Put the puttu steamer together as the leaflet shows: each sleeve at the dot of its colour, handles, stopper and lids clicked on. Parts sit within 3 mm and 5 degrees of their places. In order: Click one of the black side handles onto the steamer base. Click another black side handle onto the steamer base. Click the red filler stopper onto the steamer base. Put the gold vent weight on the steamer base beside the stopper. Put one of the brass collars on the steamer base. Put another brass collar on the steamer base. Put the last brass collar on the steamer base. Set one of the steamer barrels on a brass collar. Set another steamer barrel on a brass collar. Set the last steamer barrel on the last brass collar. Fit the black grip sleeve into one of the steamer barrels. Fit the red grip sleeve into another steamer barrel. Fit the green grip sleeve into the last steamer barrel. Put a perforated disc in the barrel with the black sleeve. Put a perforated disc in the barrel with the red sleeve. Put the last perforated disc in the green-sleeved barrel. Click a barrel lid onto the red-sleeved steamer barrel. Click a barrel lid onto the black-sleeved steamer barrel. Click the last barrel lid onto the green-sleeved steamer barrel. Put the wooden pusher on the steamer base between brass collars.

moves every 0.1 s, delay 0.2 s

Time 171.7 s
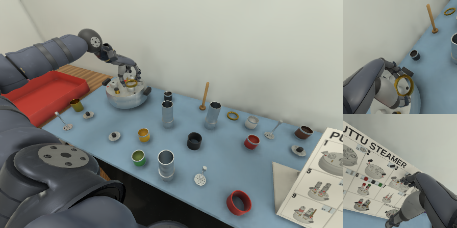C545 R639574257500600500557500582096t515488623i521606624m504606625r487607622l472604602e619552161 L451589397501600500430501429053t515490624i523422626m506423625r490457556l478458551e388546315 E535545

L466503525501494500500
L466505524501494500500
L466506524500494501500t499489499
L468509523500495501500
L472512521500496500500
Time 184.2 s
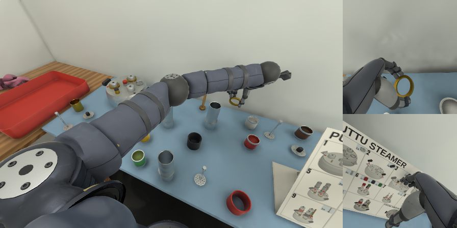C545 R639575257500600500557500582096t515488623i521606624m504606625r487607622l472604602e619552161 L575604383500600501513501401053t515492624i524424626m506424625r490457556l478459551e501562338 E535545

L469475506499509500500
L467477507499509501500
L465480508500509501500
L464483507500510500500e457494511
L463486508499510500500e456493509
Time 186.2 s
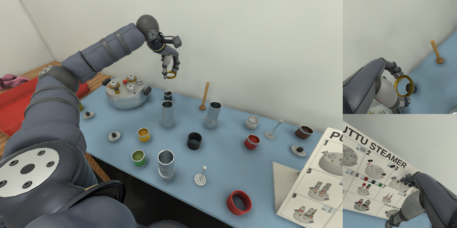C545 R639574257500600500557500582096t515488623i521606624m504606625r487607622l472604602e619552161 L497580399500600501441500419053t515492624i524424626m506424625r490457556l478459551e418557342 E535545

L461504508500511500500
L461506508500511500500
L461506508500511500500
L461507508500511500500
L461509508500510500500
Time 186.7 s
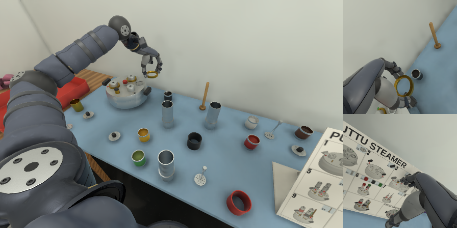C545 R639574257500600500557500582096t515488623i521606624m504606625r487607622l472604602e619552161 L476582404500600500426500433053t515492624i524424626m506424625r490457556l478459551e405556334 E535545

L462510508500510501500
L463512508500510501500t499489500m501504499
L464515508500510500500
L467519507500509500500
L472521506500508501500
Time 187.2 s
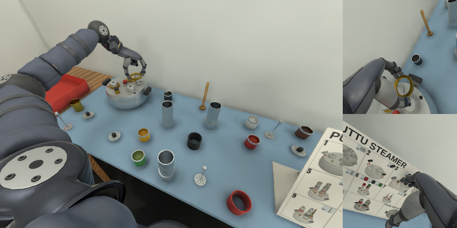C545 R639574257500600500557500582096t515488623i521606624m504606625r487607622l472604602e619552161 L455588408500600500414500448053t514492624i524424626m506424625r490457556l478459551e400556329 E535545

L483522503500505501500
L493520501
L498512500t502490500i499506499
L500504500500500500500
L500500500
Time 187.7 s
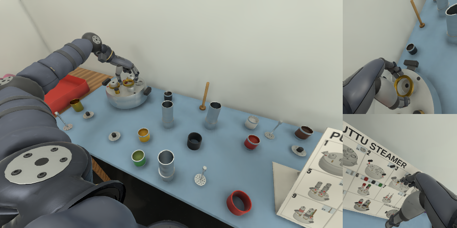C545 R639574257500600500557500582096t515488623i521606624m504606625r487607622l472604602e619552161 L445599410499600500410499457053t513492624i524424626m507423625r490457556l478459551e399558328 E535545

hold
hold
L502502500500500499500
L503505500
L503507500500501499500
L502508499
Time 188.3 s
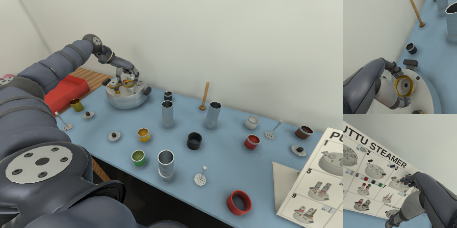C545 R639574257500600500557500582096t515488623i521606624m504606625r487607622l472604602e619552161 L445600410500600500410500457053t514492624i523424626m507424625r490457556l478459551e399558328 E535545

L501510500
L500511500
L500512499
L500512500
L500508500
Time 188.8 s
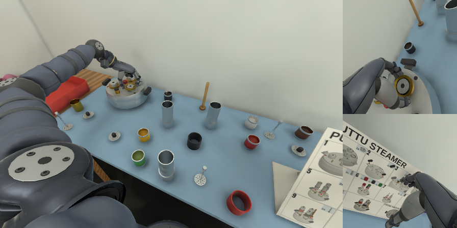C545 R639574257500600500557500582096t515488623i521606624m504606625r487607622l472604602e619552161 L446605410501600500409501458053t514492624i523424626m507424625r490457556l478459551e399559328 E535545

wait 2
Lt501492500i500504499m500503500
Lt500497500i500501500m500501500
Lt500501500i500499500m500499500
Lt500502500i500498500m500498500
Lt500503500i500497500m500497500
Lt500504500i500496500m500496500
Lt500504500i500490500m500491500r500502504l500501502
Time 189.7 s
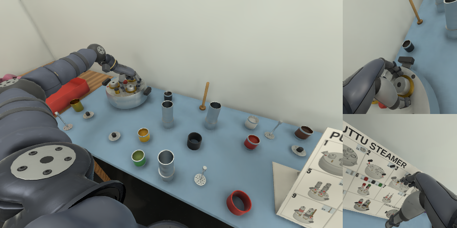C545 R639574257500600500557500582096t515488623i521606624m504606625r487607622l472604602e619552161 L446608410501600500409501458057t514494624i524422626m507422625r490457556l478459551e399559328 E535545

Lt501501500i500492500r500501504l500502505
Lt501497500r500502507l500501504
Lr500500504
L500498500r500500503l501500502
L500489500r500500502
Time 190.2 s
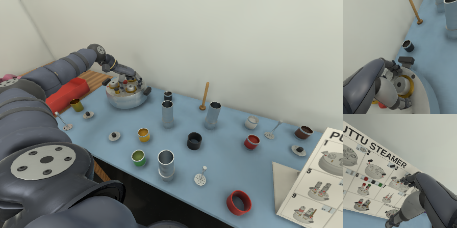C545 R639574257500600500557500582096t515488623i521606624m504606625r487607622l472604602e619552161 L446608410501600500409501458068t515496624i524413626m507413625r490459561l478460555e399559328 E535545

L502478499r500500502l500500502
L513471494500498500500r500500502l500500502
L525469488500496500500r500500502
L536475483500494500500r500501501
L543481481500493500500r500501501l501500501
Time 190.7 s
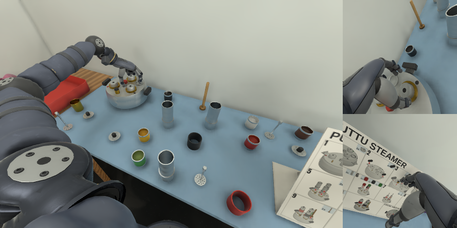C545 R639574257500600500557500582096t515488623i521606624m504606625r487607622l472604602e619552161 L450599409501600500410501456067t515494624i524413626m507413625r490459565l478460558e399558328 E535545

L547487479500493500500
L548489479500493500500l500501501e505497507
L548491478499493500500
L547491478500493499500
L548493478500493499500
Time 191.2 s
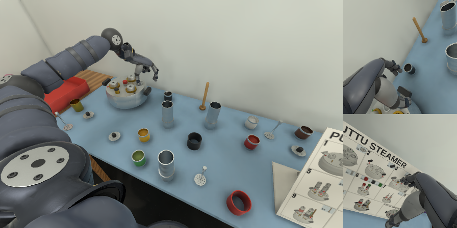C545 R639575257500600500557500582096t515488623i521606624m504606625r487607622l472604602e619552161 L473590398500600501417500445067t515494624i524413626m507413625r490460566l479461559e399557328 E535545

L548493479500493500500
L548495479499493500500
L548495479500493500500
L548496478500493500500e532500520
L548497478500493500500
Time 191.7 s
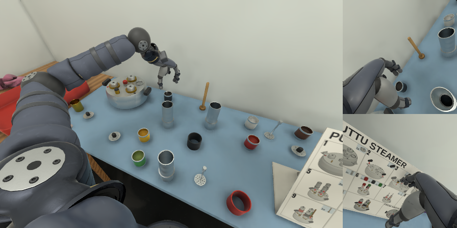C545 R639575257500600500557500582096t515488623i521606624m504606625r487607622l472604602e619552161 L499586387500600500424501434067t515494624i524413626m507413625r490460566l478461560e409559336 E535545

L548498478500492500500
L548499478500493500500
L548500479500493500500
L548502478500493500500
L546505479500493500500
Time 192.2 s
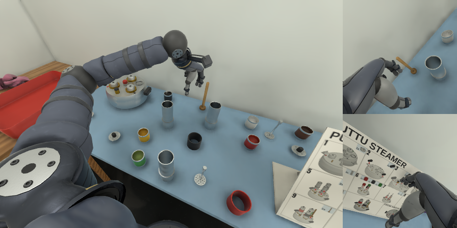C545 R639574257500600500557500582096t515488623i521606624m504606625r487607622l472604602e619552161 L525585375500600501434501425067t515494624i524413626m507413625r490460566l478461560e429559347 E535545

L541508481500494500500
L530511486500495500500e530500503
L519513492e518502501
L508508496
hold
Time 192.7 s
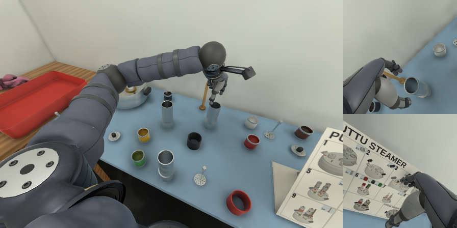C545 R639575257500600500557500582096t515488623i521606624m504606625r487607622l472604602e619552161 L546589366500600500443500418067t515494624i524413626m507413625r490460566l478461560e452561351 E535545

hold
L500500500
L500501500i500499500
L500508500t500495500i500501500m499502500r500500499l501500499
L499515500499499500500t500499500m499501500r500499500l501500500
L499519500t500496500m500502500r500500499
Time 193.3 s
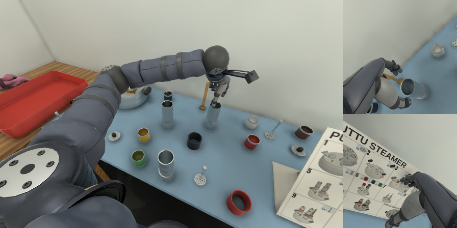C545 R639574257500600500557500582096t515488623i521606624m504606625r487607622l472604602e619552161 L547591365500600500443500418067t515494624i524413626m507413625r490460566l478461560e454561351 E535545

L499520500t500501500m501500500r500500501
L499518500m501500500
L500514499m500499500
L500507500
hold
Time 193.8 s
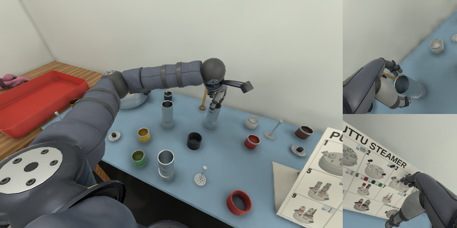C545 R639574257500600500557500582096t515488623i521606624m504606625r487607622l472604602e619552161 L547600365500600499444499417063t515492624i524414626m507414625r490460566l479461560e453566351 E535545

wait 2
Lt500495500i500504500m500505500
hold
Li500504500m500505500
Lt500496500i500505500m500505500
Lt500496500m500505500
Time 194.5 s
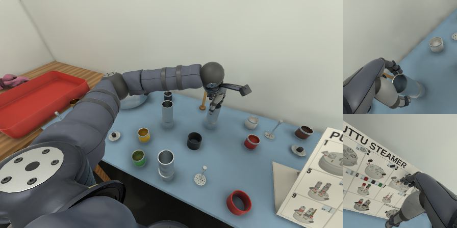C545 R639574257500600500557500582096t515488623i521606624m504606625r487607622l472604602e619552161 L547602365500600499444499417058t515489625i524416626m507417625r490460566l479461560e453567351 E535545

Lt500496500i500505500m500505500
Lt500496500i500505500m500505500
Lt500496500i500506500m500505500
Lt500501500i500502500m500501500
Lt500492499i500504499m500503499r500500499l500500499
